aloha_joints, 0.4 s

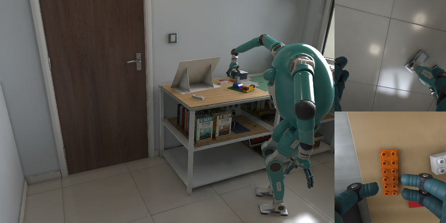R joints 66 102 -90 64 123 -61 -61, 337 -710 831, -2 0 -100, 87 50 -2, 31, tips 0 -25 130, 12 23 130, -12 23 130. L joints 25 71 -111 107 -21 -38 -107, -8 395 521, 0 -1 -100, 67 -75 1, 126, tips 0 75 145, 12 -74 147, -12 -74 147. Torso joints 448. Base. Camera 538 1809 1480, 16 -91 -38, -99 -17 0
[0.438, 1.234, -1.943, 1.860, -0.371, -0.669, -1.864, 1.00, 0.000, 0.075, 0.145, 0.012, -0.074, 0.147, -0.012, -0.074, 0.147, 1.146, 1.779, -1.571, 1.123, 2.155, -1.059, -1.058, 0.24, 0.000, -0.025, 0.130, 0.012, 0.023, 0.130, -0.012, 0.023, 0.130, 0.448, 0.000, 0.000, 0.000]

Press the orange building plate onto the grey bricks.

[0.438, 1.234, -1.943, 1.859, -0.372, -0.668, -1.864, 1.00, 0.000, 0.075, 0.145, 0.012, -0.074, 0.147, -0.012, -0.074, 0.147, 1.086, 1.719, -1.577, 1.077, 2.199, -1.004, -1.088, 0.24, 0.000, -0.025, 0.129, 0.012, 0.023, 0.131, -0.012, 0.023, 0.131, 0.448, 0.000, 0.000, 0.000]
